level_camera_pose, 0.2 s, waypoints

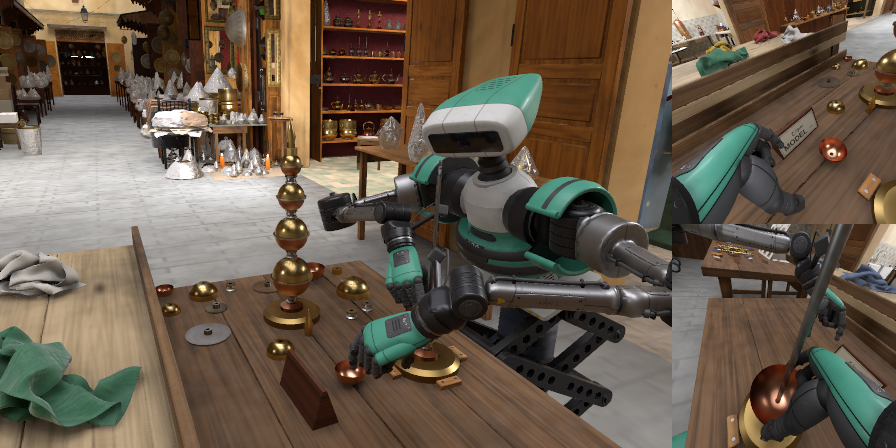R 195 455 925, 41 90 -12, -26 -1 -97, 60, tips 15 -4 125, 15 97 126, 6 45 62, -10 42 56, -22 42 51. L 83 466 748, -3 91 41, 100 0 8, 50, tips 15 -2 125, 15 -91 126, 7 -44 74, -10 -40 66, -21 -39 59. Base. Camera 578, 1 29 96, 100 -2 0
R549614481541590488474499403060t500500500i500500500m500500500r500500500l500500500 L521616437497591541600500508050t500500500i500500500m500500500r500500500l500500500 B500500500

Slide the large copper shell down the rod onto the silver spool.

R549618481541590488474499403044t501522502i501480502r500500501
